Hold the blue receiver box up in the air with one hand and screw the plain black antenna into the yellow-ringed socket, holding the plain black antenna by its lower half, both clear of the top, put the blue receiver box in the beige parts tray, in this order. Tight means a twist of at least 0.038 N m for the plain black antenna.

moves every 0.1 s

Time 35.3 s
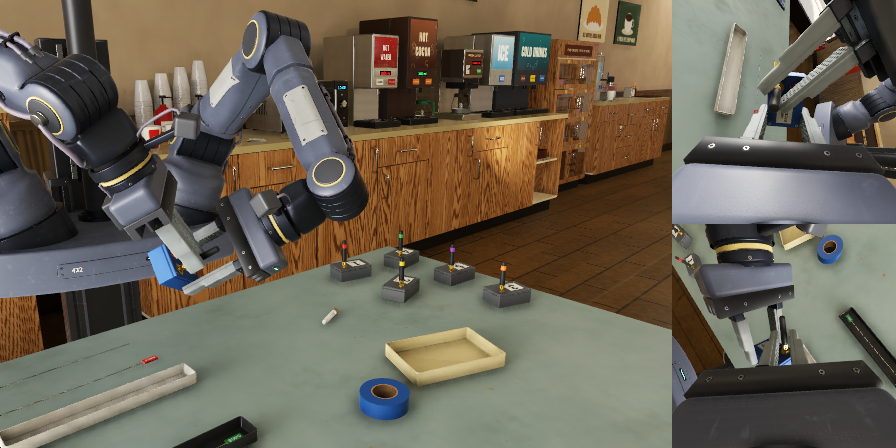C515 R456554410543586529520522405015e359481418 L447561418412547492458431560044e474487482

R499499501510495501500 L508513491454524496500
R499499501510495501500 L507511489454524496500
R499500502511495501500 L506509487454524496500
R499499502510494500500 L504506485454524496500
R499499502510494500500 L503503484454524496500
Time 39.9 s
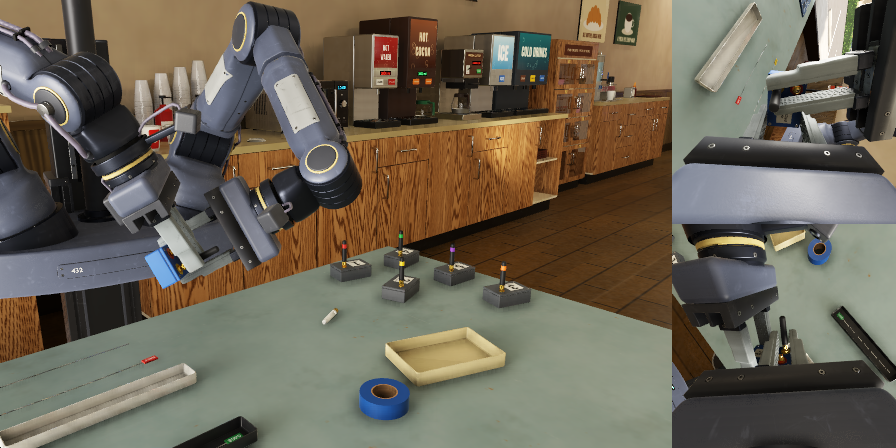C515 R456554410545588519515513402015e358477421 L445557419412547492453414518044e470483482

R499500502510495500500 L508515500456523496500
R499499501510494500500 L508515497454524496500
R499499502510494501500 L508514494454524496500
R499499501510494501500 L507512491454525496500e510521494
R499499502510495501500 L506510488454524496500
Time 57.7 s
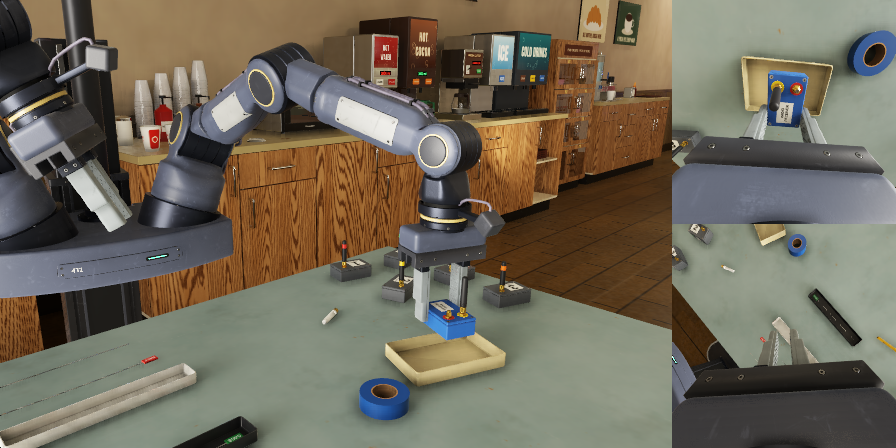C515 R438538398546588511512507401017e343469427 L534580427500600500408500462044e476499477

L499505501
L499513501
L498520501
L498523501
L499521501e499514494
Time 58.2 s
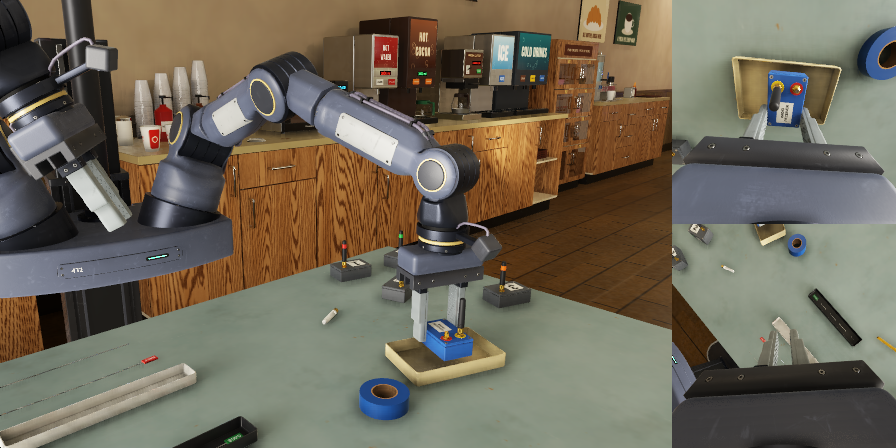C515 R438538398546588511512507401017e343469427 L533588427499600500408499462044e477503476

L500514501e498512495
L499508500499500499500e500507496
L499503500e501503499
L499501501
hold
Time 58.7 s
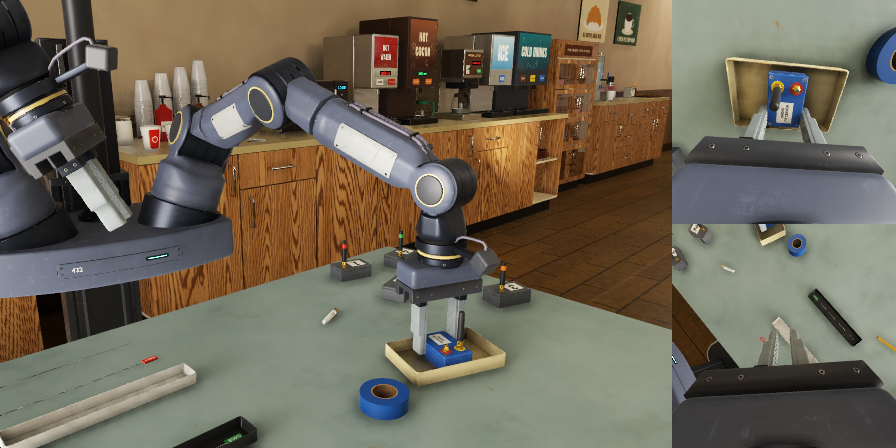C515 R438538398546588511512507401017e343468427 L534592427500600500408500462044e476505474

hold
hold
hold
L499500501
hold
L499499501
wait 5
L500499501500500500510
L500499501500500500509
hold
hold
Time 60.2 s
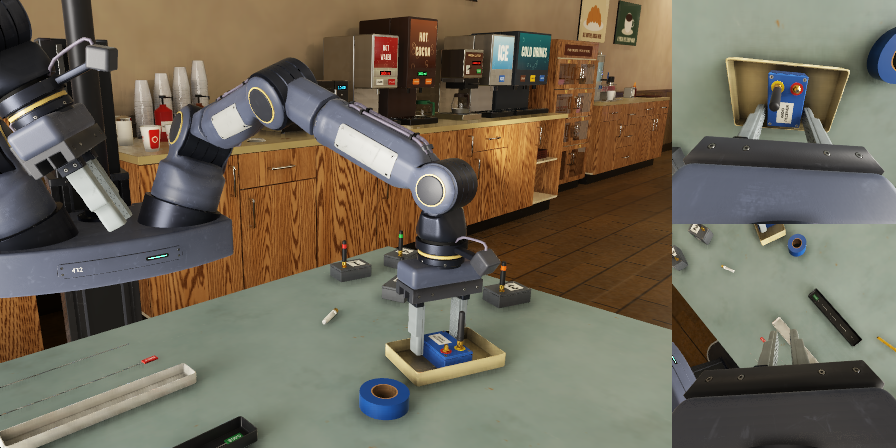C515 R438538398546588511512507401017e343468427 L534592428500600500408500462054e476505474

L499499500
L499496500
L499492501
L499480501
L499465501
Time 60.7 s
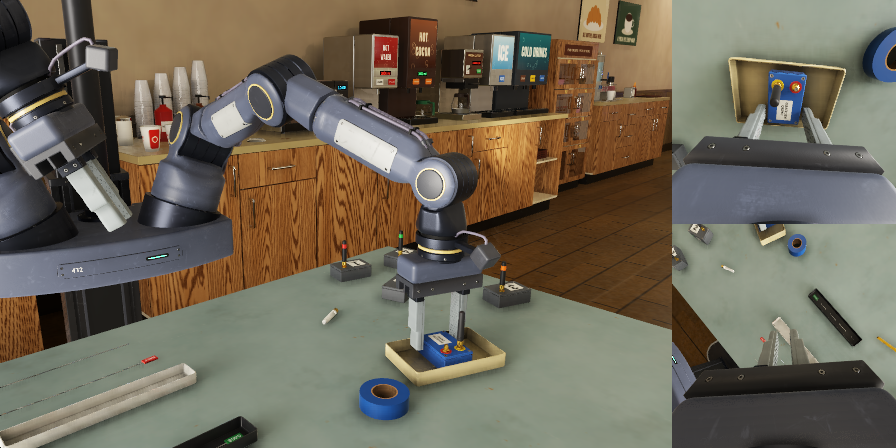C515 R438538398546588511512507401017e343468427 L534589427500600500408500462053e476503475

L499451501
L499446501
L499453501
L500467501
L499482501
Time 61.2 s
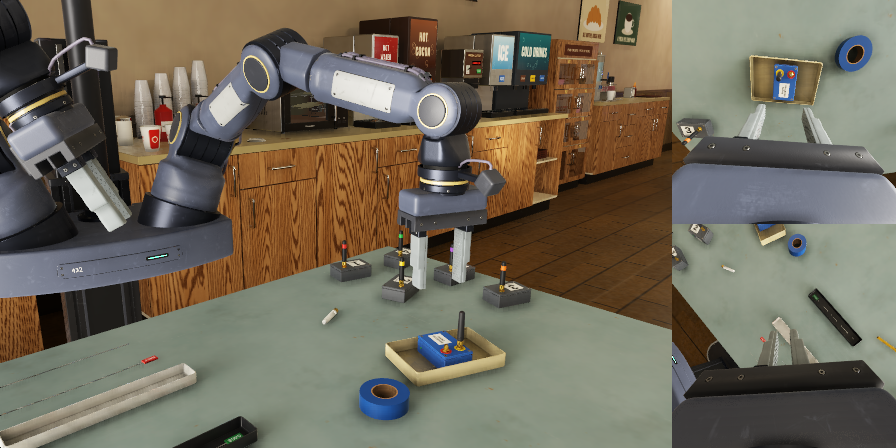C515 R438538398546588511512507401017e343469427 L533566427500600499408500462053e474494478

L499492501
hold
hold
hold
hold
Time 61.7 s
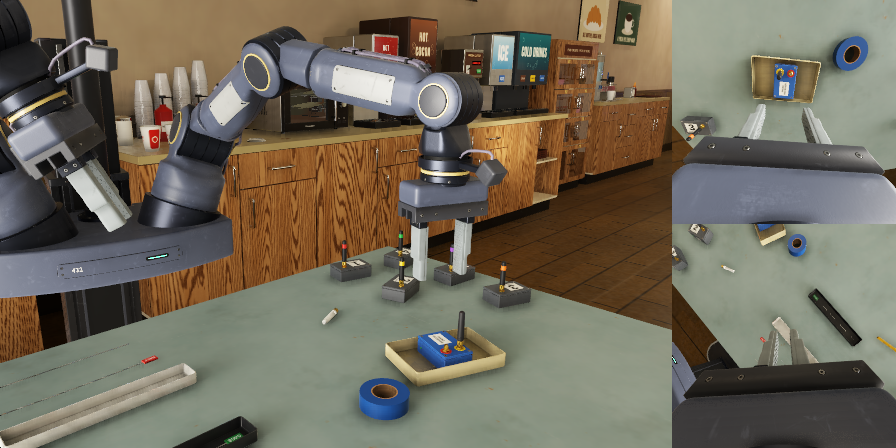C515 R438538398546588511512507401017e343469427 L533564427500600500408500462053e474493478

hold
hold
hold
hold
hold
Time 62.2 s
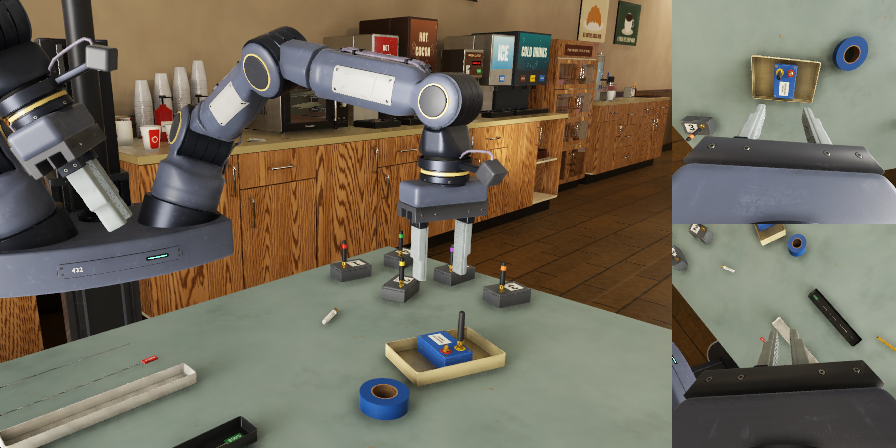C515 R438538398546588511512507401017e343468427 L533564427500600500408500462053e474493478

done
